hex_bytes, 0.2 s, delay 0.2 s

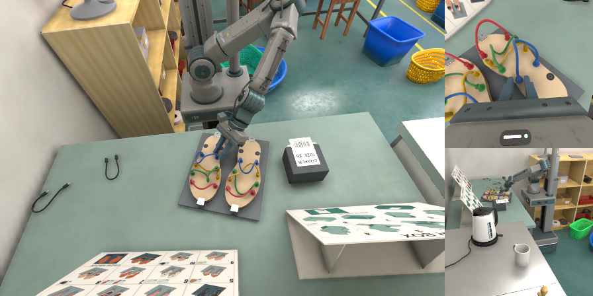R -63 666 437, -54 73 -42, -61 1 79, 22. Camera 1516, -6 82 57, 100 8 0

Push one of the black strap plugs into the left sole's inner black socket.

964874707885718759B74
